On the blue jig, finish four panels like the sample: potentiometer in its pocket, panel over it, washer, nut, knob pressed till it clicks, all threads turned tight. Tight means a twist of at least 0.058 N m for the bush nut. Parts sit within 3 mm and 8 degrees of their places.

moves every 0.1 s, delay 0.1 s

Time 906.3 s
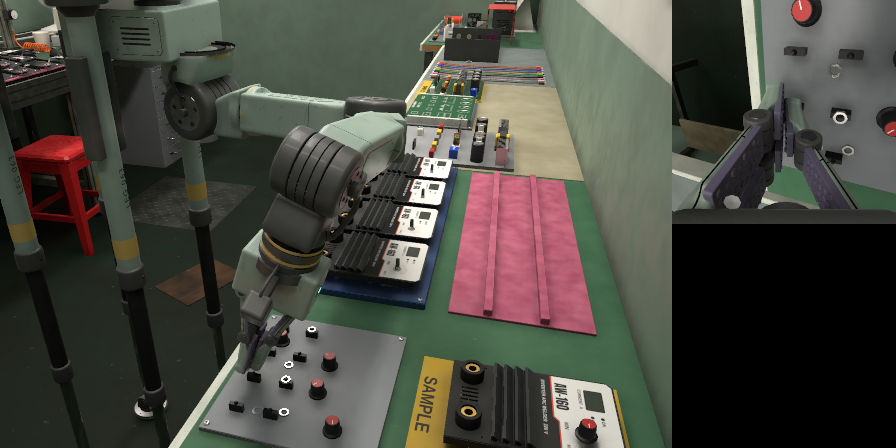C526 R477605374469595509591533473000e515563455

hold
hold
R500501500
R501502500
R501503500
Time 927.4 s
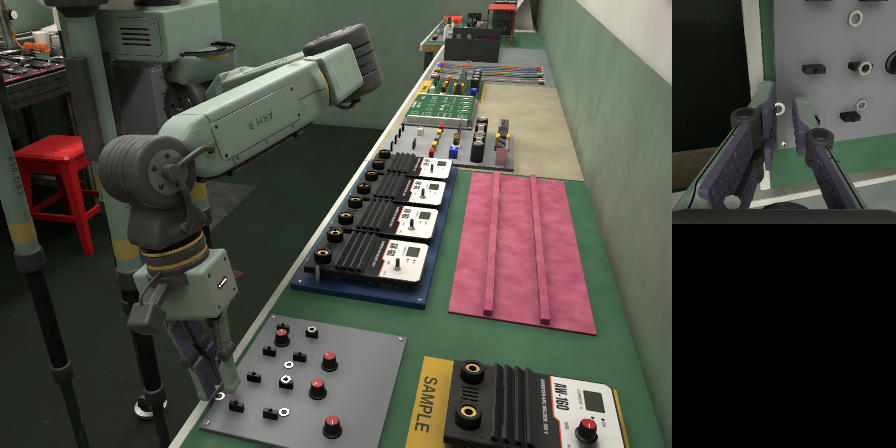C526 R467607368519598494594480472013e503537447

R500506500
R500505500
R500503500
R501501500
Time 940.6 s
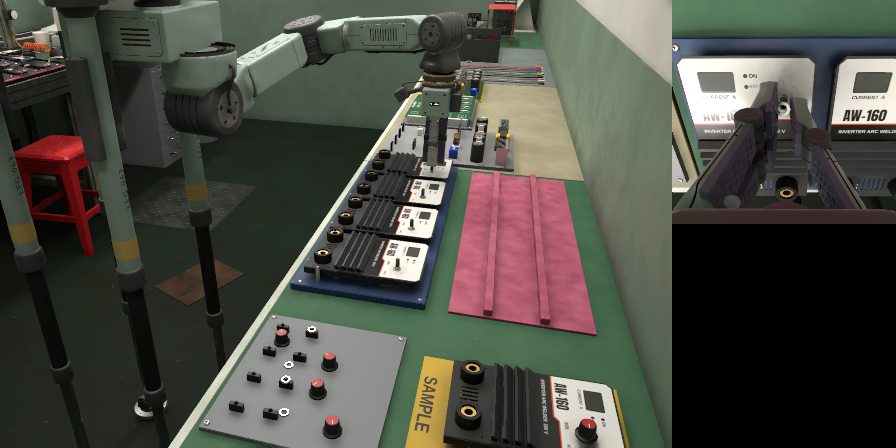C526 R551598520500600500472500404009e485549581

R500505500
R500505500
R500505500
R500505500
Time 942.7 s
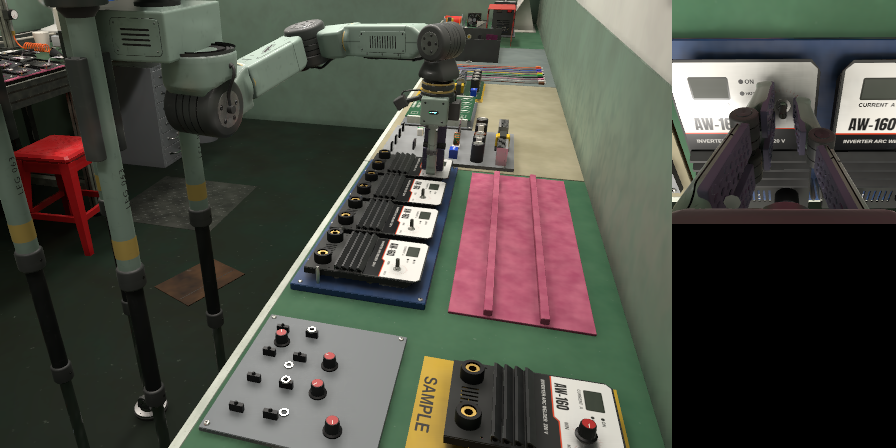C526 R551601520500600500472500404015e484551581

R499500497
hold
R500500500
R501500503
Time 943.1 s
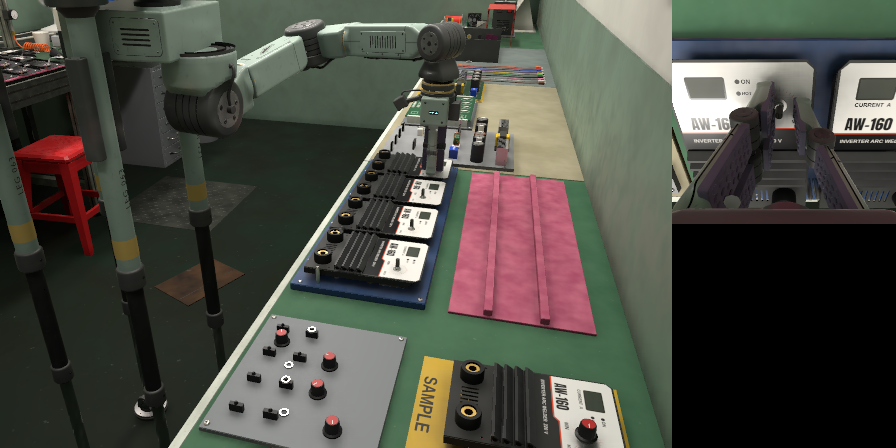C526 R550601520500600500472500404015e485550581

R502500506
hold
R500500501
R499500496
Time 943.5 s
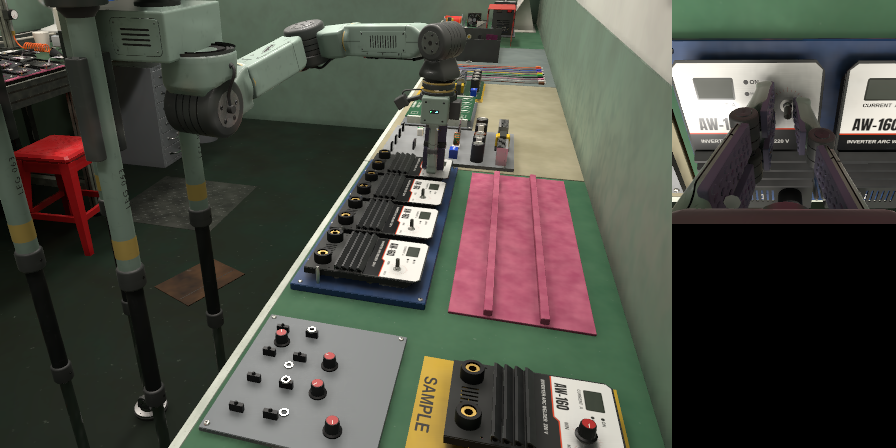C526 R551601521500600500472500404015e484551581

R499500495
R499500496
hold
R500500501
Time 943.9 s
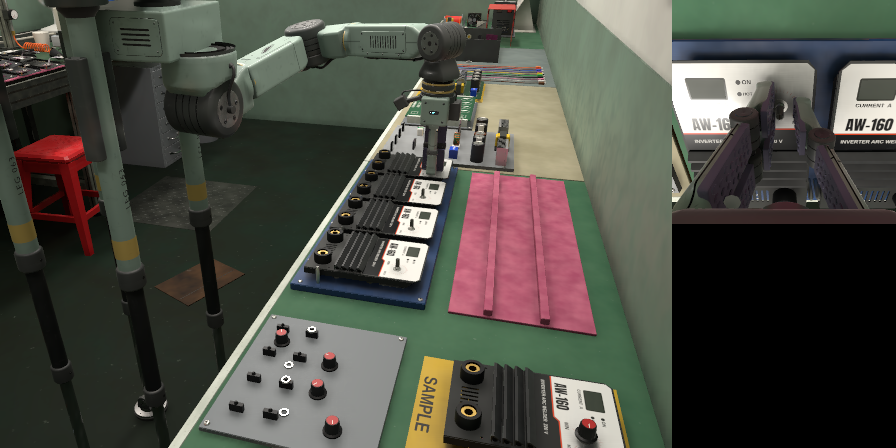C526 R550601519500600500472500404015e485550581

R501500503
hold
hold
hold
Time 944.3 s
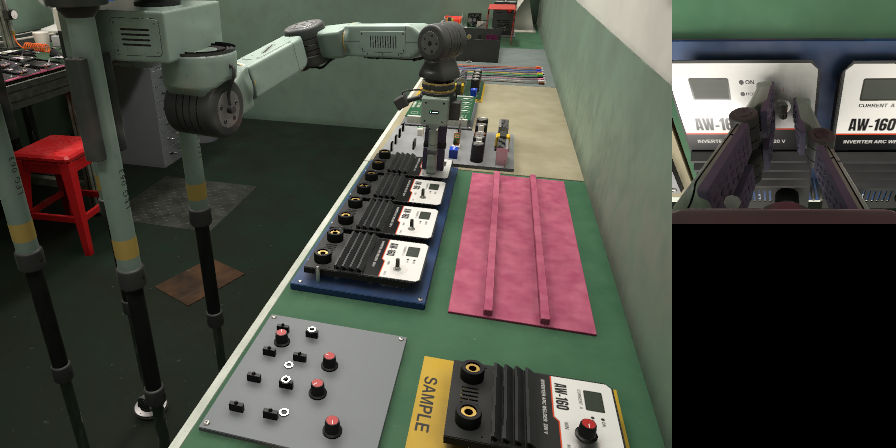C526 R551601520500600500472500404015e484551581

R500500500500500501504
hold
hold
hold
R500497500
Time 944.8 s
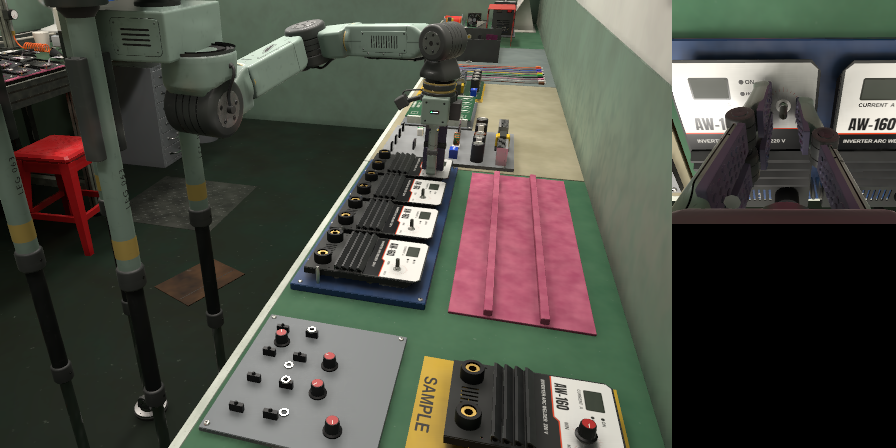C526 R551601520499600500472500404019e485550581

R500488500
R499479497500498499505
R494479487500491499500
R489483474500483500500
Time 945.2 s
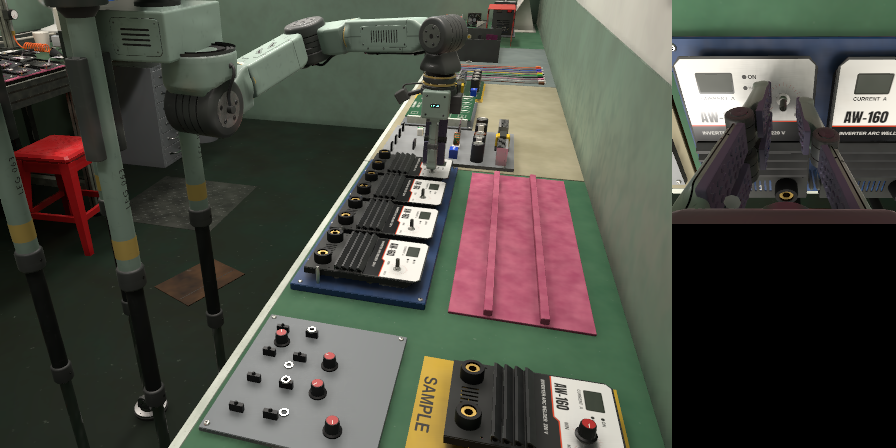C526 R550595519500600500474500403024e485547580

R483491461500476501500
R479497452500471500500
R478500449499468500500
R478500449499468500500
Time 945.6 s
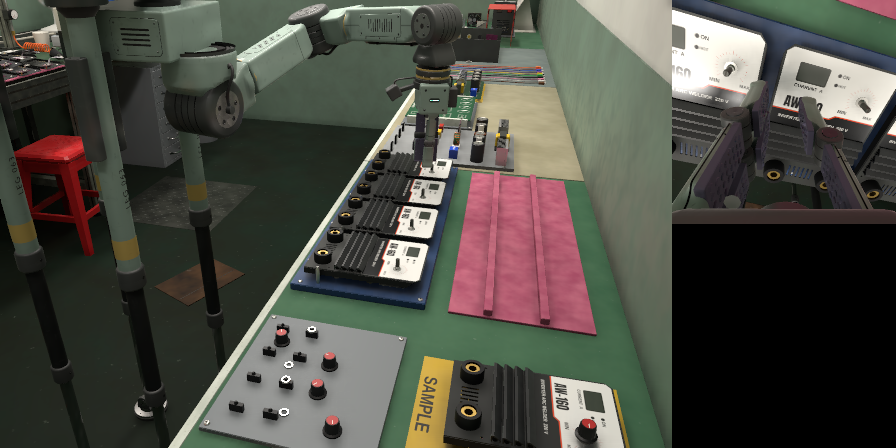C526 R543592502500600501510501401024e491539574

R478500450499468500500
R477500449499468500500e524490474
R478500449499467500500e527496472
R478501449499467501500e531503468
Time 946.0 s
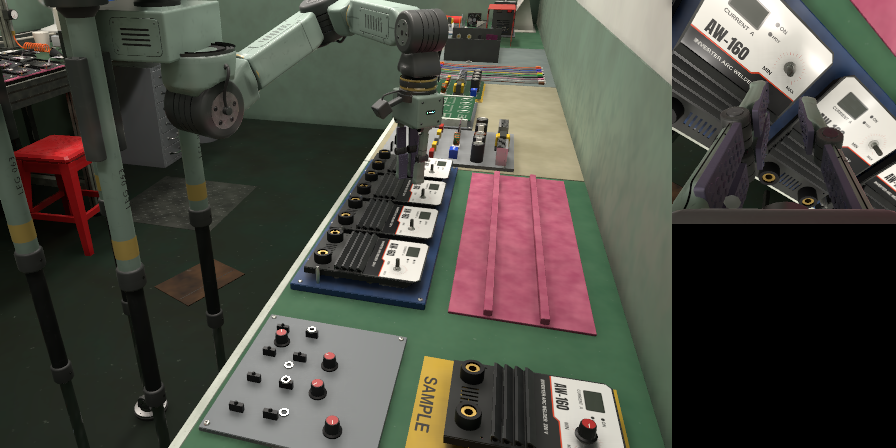C526 R533592481501600500553500415024e500534563

R478500449500467501500e533507465
R477500448500467500500e531504462
R478500449499468500500e528503459
R478500449499468500500e524498457
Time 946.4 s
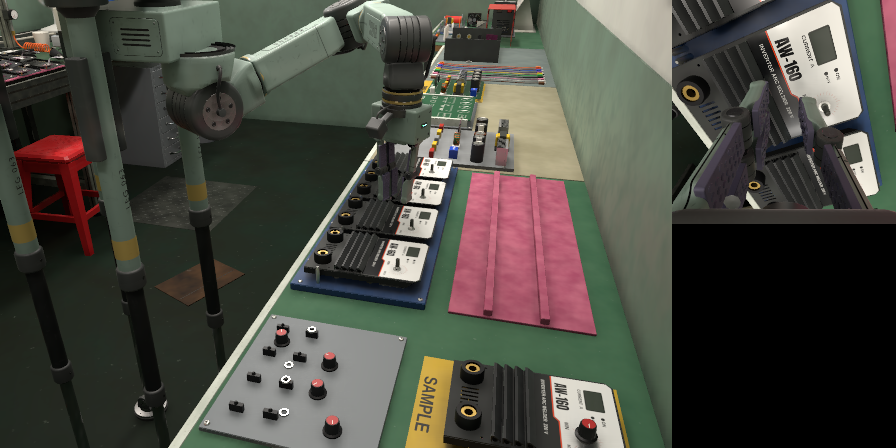C526 R524592460500600501586500449024e513535547

R478500449499468500500e524503453
R479500450500468500500e520501451
R478500449499467500500e516498449
R479500450499468500500e513500449
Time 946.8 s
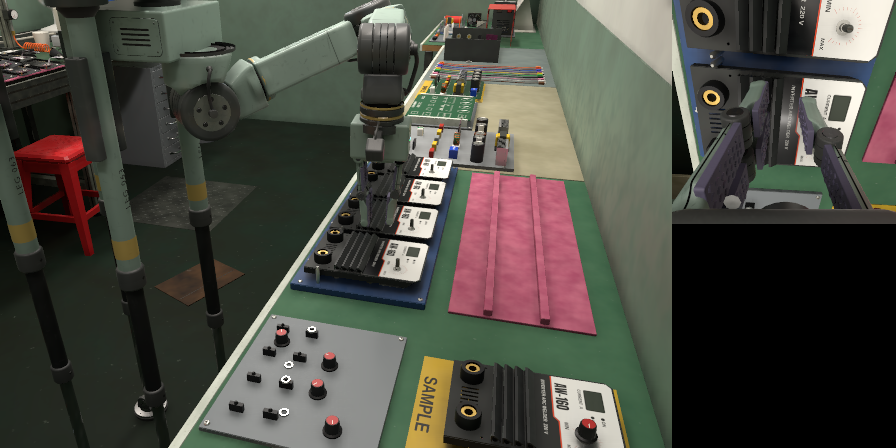C526 R514592436500600501600500498024e521535526

R477500449499467500500e509498447
R478501449500467500500e507503445
R478500450500468499500e504504446
R478500449499468500500
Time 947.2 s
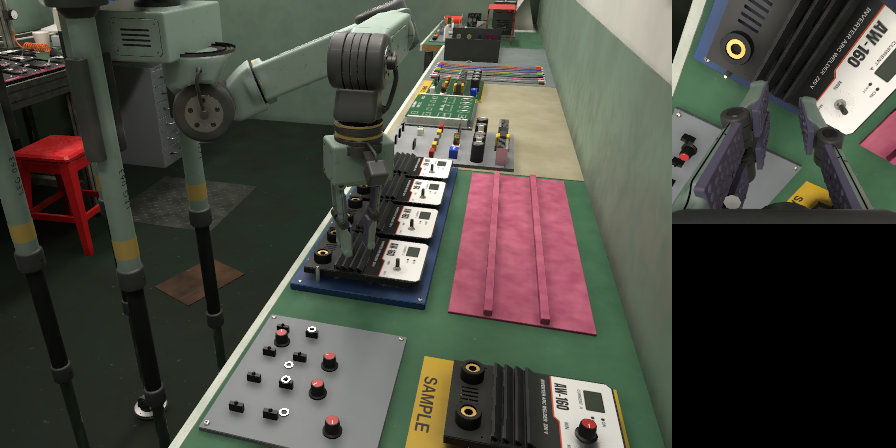C526 R505592418500600501593500538024e524536502

R478501450499468500500e496503447
R479505452499469500500e495509449
R484516462499476500500e495510460
R490523474499483499500e496509474
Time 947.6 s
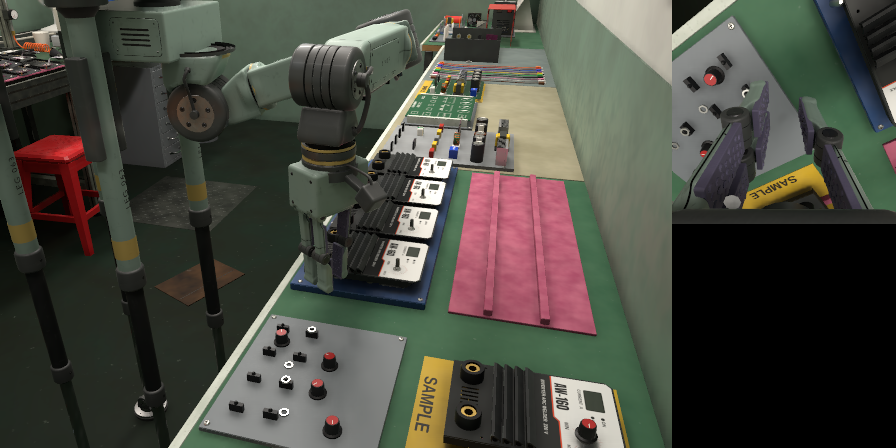C526 R496594397500600501568500574024e522538482

R495524486499490499500
R498519495
R500509500499499500500
hold
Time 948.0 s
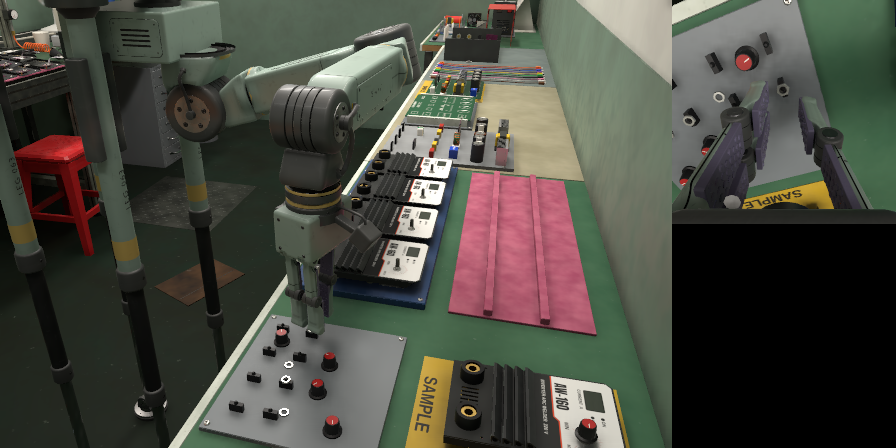C526 R494603392500600500558500581024e522541478

R501500500
hold
R500500500500498500494
R500501501500490500500
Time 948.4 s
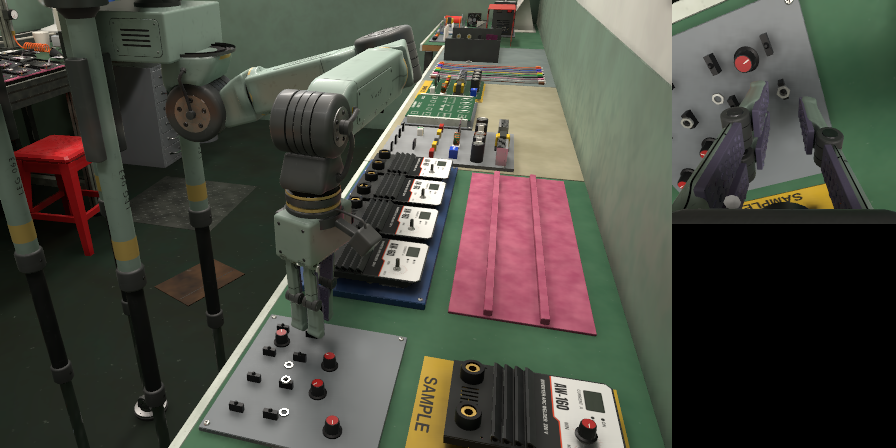C526 R494603392500600500556500583020e522541478

R500501501500481500500
R500501501500471500500
R500501501500467501500
R500502502500470501500
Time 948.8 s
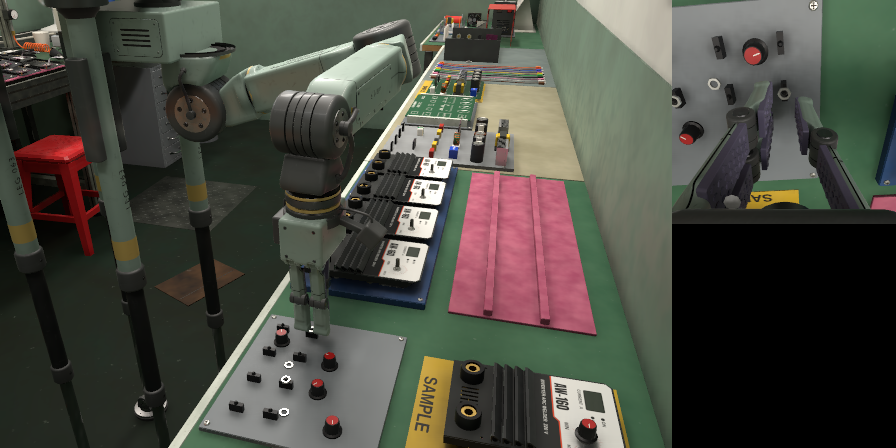C526 R494603392500600500523500597018e521538478

R501503502500475500500
R500504501500483500500
R499504500500490500500
R499507500
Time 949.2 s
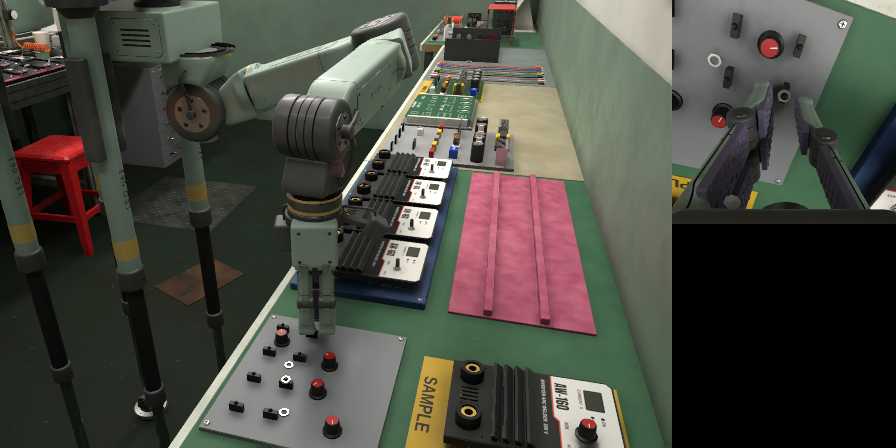C526 R494605393500600500496500600018e521537479

R500508500500499500492
R500506500
hold
hold
